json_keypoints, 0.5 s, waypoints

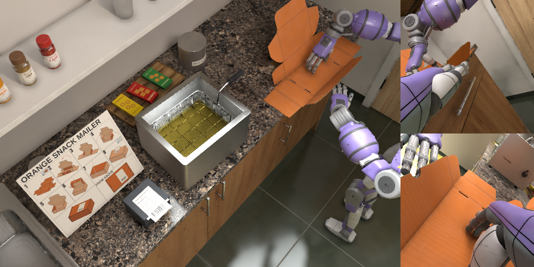R 489 -34 927, 1 1 -100, 4 100 1, 80, tips 15 0 125, 21 95 126, 3 95 125, -13 96 121. L 305 96 893, 18 -30 -94, -47 81 -35, 30, tips 56 -104 74, 27 -143 96, 4 -153 102, -16 -139 103. Base. Camera 24 1225 2234, 38 -40 -83, -73 -68 -1
{"right": {"points": [487.7, -35.0, 1046.9, 487.0, -83.5, 926.3, 491.3, 16.5, 927.5], "thumb": [15.0, -0.3, 124.5], "index": [20.8, 94.6, 125.8], "middle": [3.1, 94.9, 125.4], "ring": [-12.5, 95.5, 121.4]}, "left": {"points": [283.5, 131.6, 1005.6, 292.7, 116.0, 884.4, 316.4, 75.6, 901.7], "thumb": [55.6, -103.5, 74.5], "index": [26.8, -143.4, 96.4], "middle": [4.0, -153.5, 102.1], "ring": [-16.4, -139.0, 103.4]}, "base": [0.0, 0.0, 0.000]}

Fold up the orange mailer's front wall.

{"right": {"points": [487.9, -35.0, 1032.4, 485.3, -85.7, 912.3, 490.6, 16.3, 912.6], "thumb": [15.1, 2.3, 124.9], "index": [20.9, 94.2, 126.2], "middle": [2.5, 103.5, 126.0], "ring": [-12.5, 95.3, 121.4]}, "left": {"points": [346.8, 114.4, 1057.1, 342.5, 120.7, 934.8, 368.9, 79.3, 941.8], "thumb": [56.0, -103.4, 74.5], "index": [26.9, -143.7, 96.0], "middle": [3.9, -152.9, 102.4], "ring": [-19.1, -149.4, 91.5]}, "base": [0.5, -0.1, 0.000]}
